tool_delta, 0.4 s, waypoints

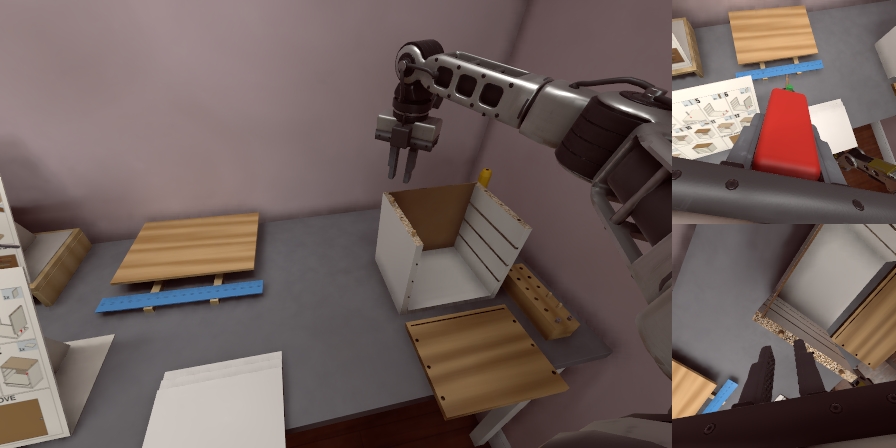R 134 296 536, -1 100 2, 86 2 -51, 22. L -439 139 159, 15 82 55, 96 0 -26, 42. Base. Head -25 39. Camera 1353, 0 63 78, 100 0 0

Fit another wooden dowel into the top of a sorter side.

R512589481499499455500 L500501500500500500490 B500500500 E499500
